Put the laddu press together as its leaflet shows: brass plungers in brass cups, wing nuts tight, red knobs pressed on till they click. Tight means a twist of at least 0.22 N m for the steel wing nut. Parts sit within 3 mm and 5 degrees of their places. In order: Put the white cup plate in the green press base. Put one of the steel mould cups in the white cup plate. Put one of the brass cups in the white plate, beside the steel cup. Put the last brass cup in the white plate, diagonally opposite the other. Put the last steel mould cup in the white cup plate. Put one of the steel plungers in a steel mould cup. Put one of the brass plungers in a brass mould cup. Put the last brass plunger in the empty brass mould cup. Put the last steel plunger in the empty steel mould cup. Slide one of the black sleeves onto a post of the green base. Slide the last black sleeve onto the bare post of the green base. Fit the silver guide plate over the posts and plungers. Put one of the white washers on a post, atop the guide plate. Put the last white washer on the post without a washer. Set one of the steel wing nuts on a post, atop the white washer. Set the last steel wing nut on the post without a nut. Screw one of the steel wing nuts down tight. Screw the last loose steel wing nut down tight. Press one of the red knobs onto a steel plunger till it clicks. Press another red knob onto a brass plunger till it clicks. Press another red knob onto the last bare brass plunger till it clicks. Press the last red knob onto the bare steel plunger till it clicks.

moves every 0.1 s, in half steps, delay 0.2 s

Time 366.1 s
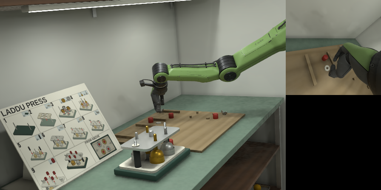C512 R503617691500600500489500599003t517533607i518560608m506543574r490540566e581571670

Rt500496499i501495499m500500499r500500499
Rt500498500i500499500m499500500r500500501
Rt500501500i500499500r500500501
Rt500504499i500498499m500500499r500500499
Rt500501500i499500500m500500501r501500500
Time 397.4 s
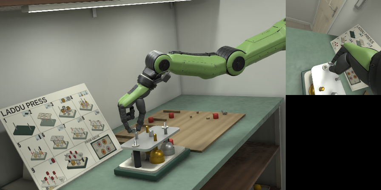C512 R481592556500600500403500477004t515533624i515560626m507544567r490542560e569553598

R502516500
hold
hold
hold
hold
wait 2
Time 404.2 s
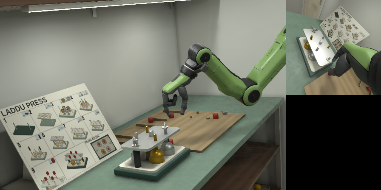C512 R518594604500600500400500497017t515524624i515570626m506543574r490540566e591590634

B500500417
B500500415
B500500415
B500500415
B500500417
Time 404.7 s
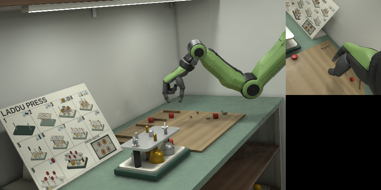C512 R522594655500600500404500527017t515524624i515570626m506543574r490540566e601590661

B500500420
B500500424
B500500429
B500500434
B500500439
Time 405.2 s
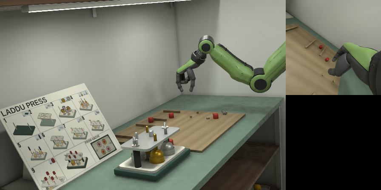C512 R541594701500600500415500553017t515524624i515570626m506543574r490540566e618590685

B500500447
R498498499 B500500454
B500500463
B500500471
B500500480
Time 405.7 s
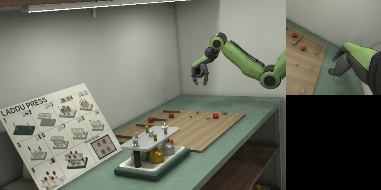C512 R561594728500600500428500569017t515524624i515570626m506543574r490540566e635590698

R499500497 B500500488
hold
hold
hold
R503500492500498500500 B500500500
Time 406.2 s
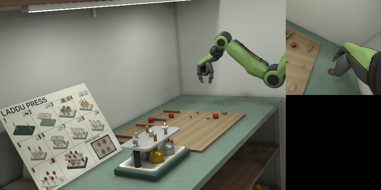C512 R567594735500600500431500573017t515524624i515570626m506543574r490540566e640590701

R507502483500496500500
R515502467500494500500
R521500449500490500500
R527502429500484500500
R532504416500478500500
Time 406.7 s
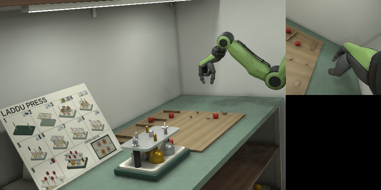C512 R568594731500600500429500571017t515524624i515570626m506543574r490540566e641592699

R537512404500472500500
R538522403499470497500
R532540418499472497500
R521554439498478499500
R512560464498486499500
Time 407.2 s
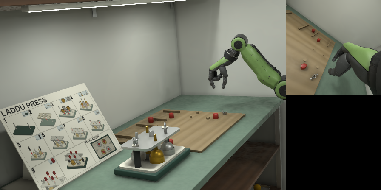C512 R578598707500600500415500553017t515524624i515570626m506543574r490540566e647601687

R505558484
R501544496
R499528497
hold
hold
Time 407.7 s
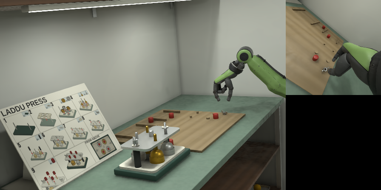C512 R580611701500600500411500545017t515524624i515570626m506543574r490540566e657608678

R500500500
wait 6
R500506500
R500516500
R502530501
R503542502502498501500
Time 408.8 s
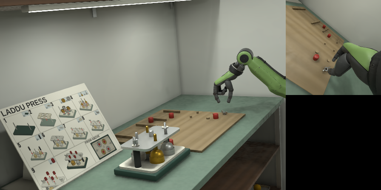C512 R580613701500600500411500545017t515524624i515570626m506543574r490540566e658609677

R502550501
R500548500
R501536498
R501524498
R500510500
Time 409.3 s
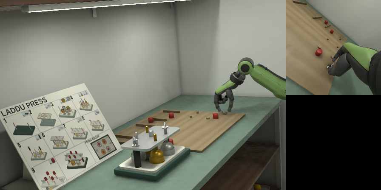C512 R581623701500600500410500544017t515524624i515570626m506543574r490540566e664611675

hold
hold
Rt500505500i500494500
hold
Rt500505500i500493500
Rt500504500i501493500
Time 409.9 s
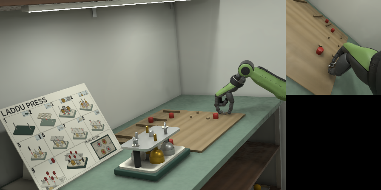C512 R581626701500600500410500544013t515527624i515567626m506543574r490540566e666611675

Rt500504500i501493500
Rt500504500i501493500
Rt500502499i500496498
Rt500506498i501492497m500500499r500501499
Rt501511497i502489496m501500497r500500497
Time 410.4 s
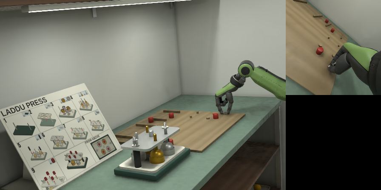C512 R581626701500600500410499544005t515531625i516559627m506543574r490540566e666611675

Rt501513496i502489496r500500497
R498496499m500500497r500500497
R498486499i501489496m500500497r500500497
R498468499i501488496m500500497r500500497
R499448502500502500500
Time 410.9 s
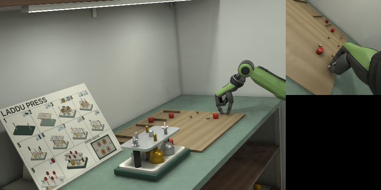C512 R581625701500600500410500544004t515532624i516558626m506544571r490540562e666611675

R501428510500506500500m500500497r500501497
R505410522500514500500
R513408545500524500500
R520418571500538500500m500500497r500501498
R526436591498548499500
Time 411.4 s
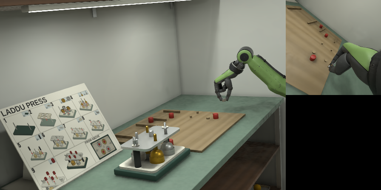C512 R581608704499600500414499551004t515532624i516558626m507544566r490541557e658608679

R529456605499554497500
R531472609501554498500m500501498r500501500
R533482613501556498500
R534488616500556500500
R534492619502556501500
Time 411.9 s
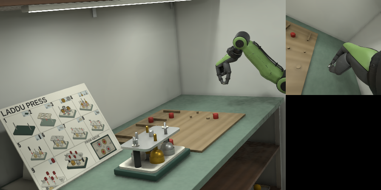C512 R588595729500600500444500583004t515532624i516558626m507545563r490543556e655598701

R534494619502554501500
R535496614501548498500
R531498602501540498500
R526498584502532501500
R520500561502522501500
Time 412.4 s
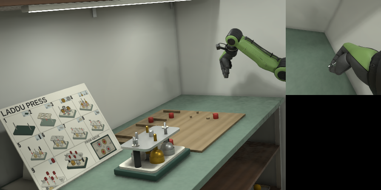C512 R596593760500600499489501599004t515532624i516558626m507545562r490543556e659587718

R515500539503512499500
R508500520501506498500
R504498508
hold
R501500498502500501500
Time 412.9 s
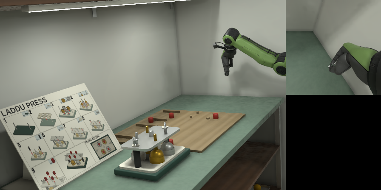C512 R600593771500600500504500600004t515532624i516558626m507545562r490543556e660581723

hold
hold
B500500502
B500500508
B500500517
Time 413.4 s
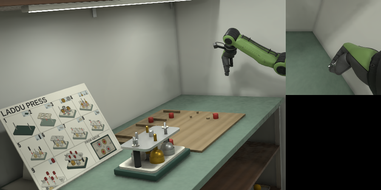C512 R600593772500600500504500600004t515532624i516558626m507545562r490543556e660581723

B500500526
R497500498 B500500535
B500500543
B500500550
R498498499 B500500557
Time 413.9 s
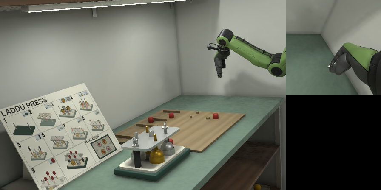C512 R587593763500600500496500600004t515532624i516558626m507545562r490543556e652581721

B500500564
B500500570
B500500574
R500500497 B500500579
R500500497500498500500 B500500582
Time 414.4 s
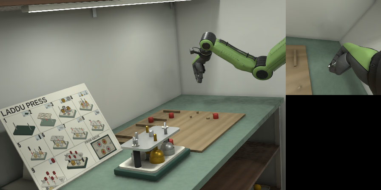C512 R556593737499600500473500596004t515532624i516558626m507545562r490543556e630581711

B500500584
R499498498500500500500 B500500585
B500500586
B500500585
B500500583
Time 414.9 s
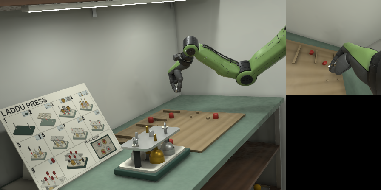C512 R525593692500600500445500584004t515532624i516558626m507545562r490543556e604582690

B500500580
B500500576
B500500572
R500500500 B500500566
B500500561
